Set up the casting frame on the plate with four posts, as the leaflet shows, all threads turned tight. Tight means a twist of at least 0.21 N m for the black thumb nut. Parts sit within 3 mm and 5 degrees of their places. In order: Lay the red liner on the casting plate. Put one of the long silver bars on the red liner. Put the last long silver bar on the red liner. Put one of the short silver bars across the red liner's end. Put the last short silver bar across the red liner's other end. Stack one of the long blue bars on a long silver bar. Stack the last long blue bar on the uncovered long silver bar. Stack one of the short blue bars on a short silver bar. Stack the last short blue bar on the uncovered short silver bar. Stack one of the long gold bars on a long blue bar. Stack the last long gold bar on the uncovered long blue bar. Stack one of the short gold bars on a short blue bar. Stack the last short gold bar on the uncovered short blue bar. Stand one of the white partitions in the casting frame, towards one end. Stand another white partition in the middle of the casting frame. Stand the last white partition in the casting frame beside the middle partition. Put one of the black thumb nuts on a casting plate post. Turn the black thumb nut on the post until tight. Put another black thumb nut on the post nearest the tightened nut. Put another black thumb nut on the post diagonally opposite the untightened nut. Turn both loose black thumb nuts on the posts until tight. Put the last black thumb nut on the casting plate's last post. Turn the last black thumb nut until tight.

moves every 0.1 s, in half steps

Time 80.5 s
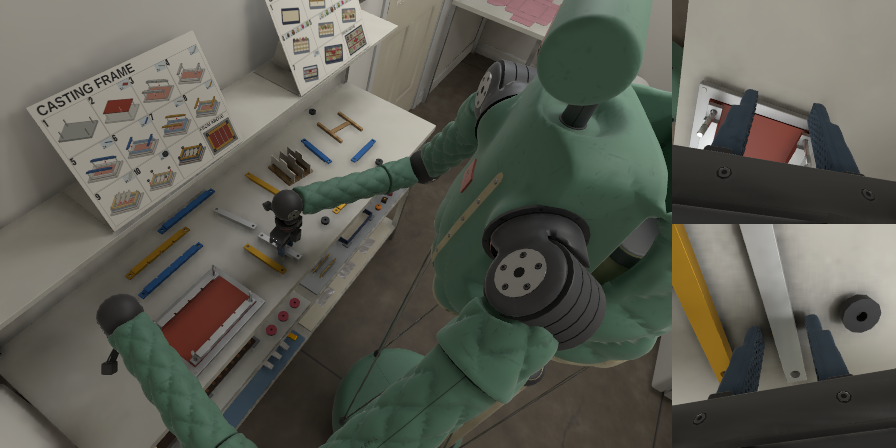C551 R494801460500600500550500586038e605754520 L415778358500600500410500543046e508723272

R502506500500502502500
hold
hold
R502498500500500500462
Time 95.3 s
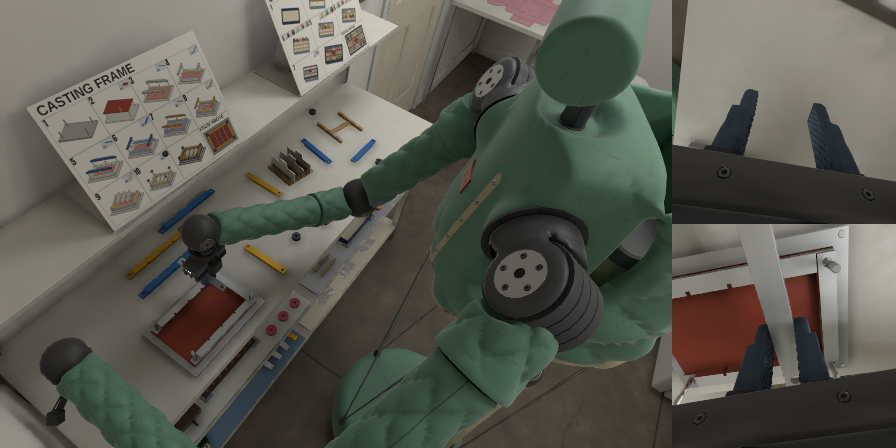C551 R444779415499600501551500586019e549753479 L398778333500600500410500543046e506716266

R472498379498506500500
R471502385498504500500
R474506390500504500500e448476412
R480506407500504502500
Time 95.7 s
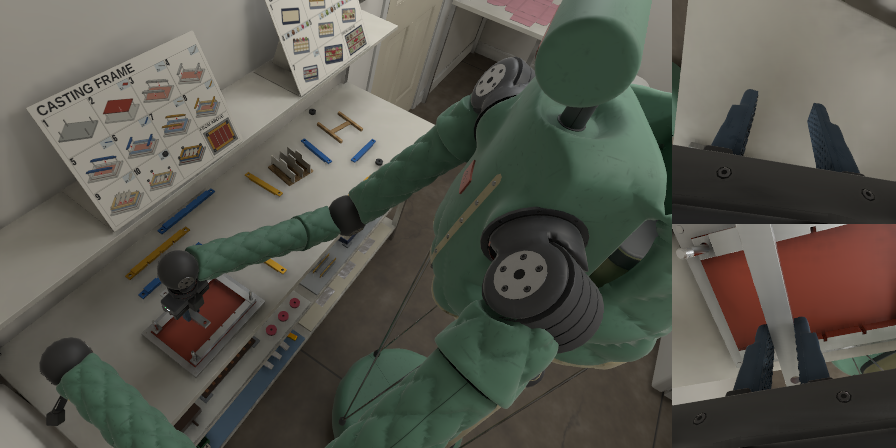C551 R436781386500600501555499583019e540751459 L398778333500600500410500543046e506716266

R482504428
R488502451498502502500
R495500471
R500500488
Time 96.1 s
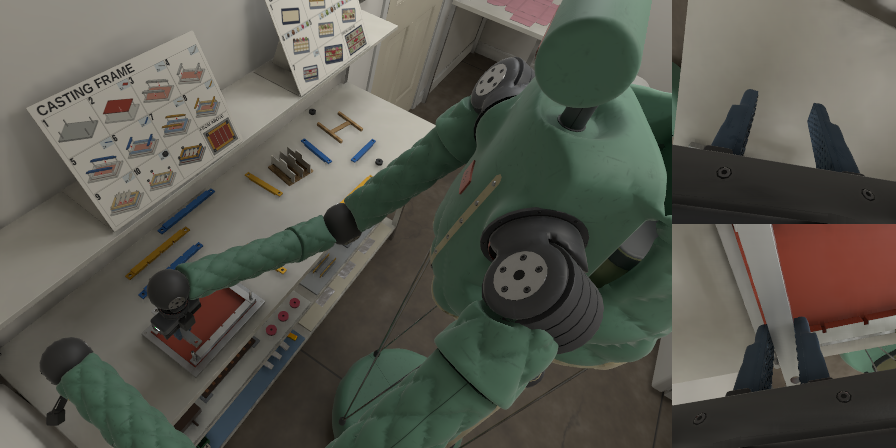C551 R434782376500600500556500583019e536749450 L398778333500600500410500543046e506716266

R502496498500500500500
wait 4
R502496502
hold
hold
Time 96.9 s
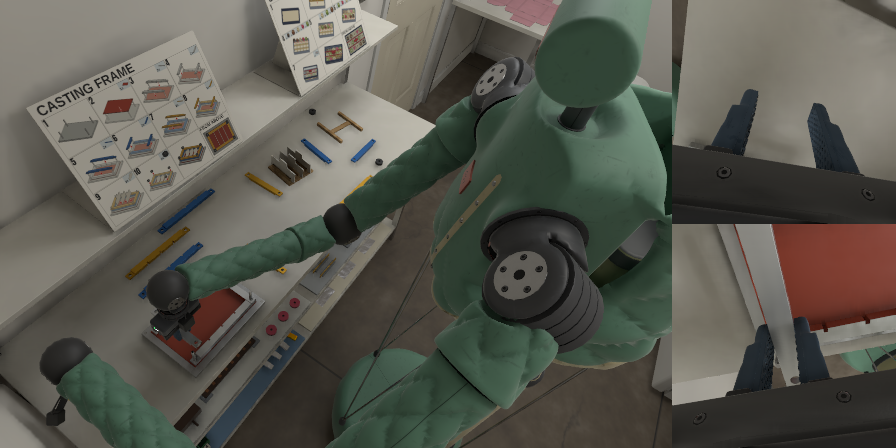C551 R434782376500600500556500583019e536748449 L398778333500600500410500543046e506716266

R502496502
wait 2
R499496496
R496498489
R493500484
